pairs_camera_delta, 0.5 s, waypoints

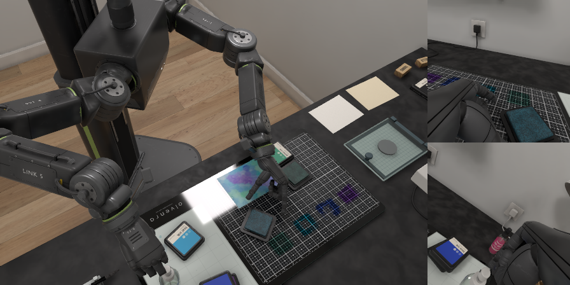R -94 225 695, 24 63 74, 54 55 -64, 0, tips 18 36 68, 15 37 103, 5 37 63, -8 34 56, -19 33 50. L 135 153 927, -31 94 12, -91 -33 26, 57, tips 13 8 104, 13 -86 105, 6 -36 61, -8 -34 52, -18 -33 48. Camera 863, 0 -62 -79

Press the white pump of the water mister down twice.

R: position x=-3 y=+10 z=-3 rotation rx=-0.2 ry=+0.1 rz=+0.1 thumb thumb_x=+1 thumb_y=+1 thumb_z=+0 index index_x=+0 index_y=+1 index_z=+0 middle middle_x=+0 middle_y=+0 middle_z=+0 ring ring_x=+0 ring_y=+0 ring_z=+0 little little_x=+0 little_y=+0 little_z=+1 | L: position x=+17 y=-64 z=-23 rotation rx=+0.0 ry=+0.1 rz=+0.2 grip=+1 thumb thumb_x=+0 thumb_y=+0 thumb_z=+0 index index_x=+0 index_y=-1 index_z=+0 middle middle_x=+0 middle_y=-1 middle_z=+2 ring ring_x=+0 ring_y=+0 ring_z=+3 little little_x=+0 little_y=+0 little_z=+1
